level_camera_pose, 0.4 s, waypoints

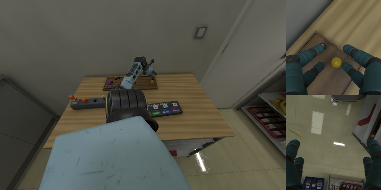R 395 344 -157, 0 100 0, -27 0 96, 112, tips 19 -66 131, 19 66 131, -19 66 131, -19 -66 131. L 85 511 721, 47 79 40, 64 0 -77, 31, tips 19 24 131, 19 -24 131, -19 -24 132, -19 24 131. Base. Head 74 47. Camera 618, 0 74 68, 100 0 0
R599586211500600500473500596112t500500500i500500500m500500500r500500500 L521628430547579540564500423031t500500500i500500500m500500500r500500500 B500500500 E500500

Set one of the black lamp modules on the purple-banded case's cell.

L527635447538577551580500440031 E499500
